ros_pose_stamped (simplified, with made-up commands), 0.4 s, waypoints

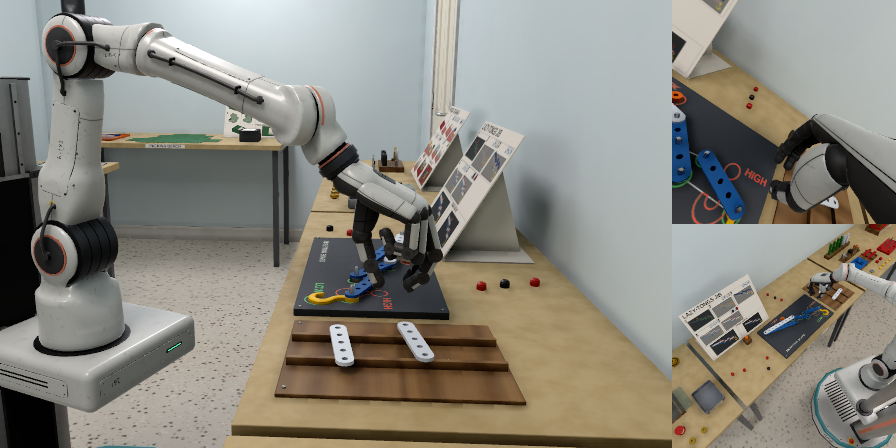R 643 92 62, 4 2 -100, 94 34 4, 28, tips 22 42 177, 34 91 178, 9 91 178, -14 57 94, -30 55 84. Base. Camera 937 -797 372, -40 89 -24, 91 41 1
pose: {position: {x: 0.6429, y: 0.0920, z: 0.0622}, orientation: {x: 0.573, y: 0.819, z: 0.018, w: 0.010}}
gripper: {position: 0.0279}
thumb: {thumb_x: 0.0218, thumb_y: 0.0419, thumb_z: 0.1769}
index: {index_x: 0.0339, index_y: 0.0914, index_z: 0.1783}
middle: {middle_x: 0.0091, middle_y: 0.0909, middle_z: 0.1781}
ring: {ring_x: -0.0141, ring_y: 0.0574, ring_z: 0.0936}
little: {little_x: -0.0300, little_y: 0.0551, little_z: 0.0843}
base: {forward: 0.0000, left: 0.0000, turn_left: 0.000}

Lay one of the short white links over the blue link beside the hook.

pose: {position: {x: 0.7081, y: -0.0439, z: 0.0493}, orientation: {x: 0.530, y: 0.848, z: 0.017, w: 0.013}}
thumb: {thumb_x: 0.0216, thumb_y: 0.0420, thumb_z: 0.1769}
index: {index_x: 0.0339, index_y: 0.0916, index_z: 0.1784}
middle: {middle_x: 0.0091, middle_y: 0.0908, middle_z: 0.1782}
ring: {ring_x: -0.0141, ring_y: 0.0574, ring_z: 0.0938}
little: {little_x: -0.0295, little_y: 0.0552, little_z: 0.0843}
base: {forward: 0.0001, left: 0.0000, turn_left: 0.000}
